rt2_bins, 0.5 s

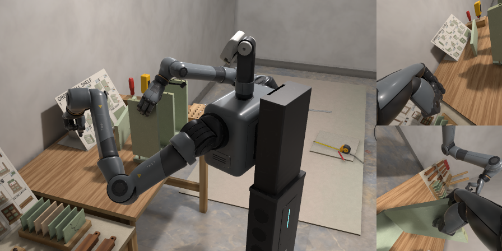R 525 23 277, 42 14 -89, -33 94 -1, 11, tips 17 33 123, 25 60 125, 6 60 125, -14 60 120. L 561 355 301, 0 1 -100, -97 25 1, 0, tips 23 -43 81, 23 -47 124, 6 -44 75, -13 -40 67. Base. Camera -660 1115 1092, 57 -66 -48, -76 -65 -1

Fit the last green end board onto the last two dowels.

0 128 128 122 128 128 128 255 128 128 128 128 128 128 128 128 128 128 128 128 128 128 128 128 128 128 255 128 128 128 128 128 128 128 128 128 128 128 128 128 128 128
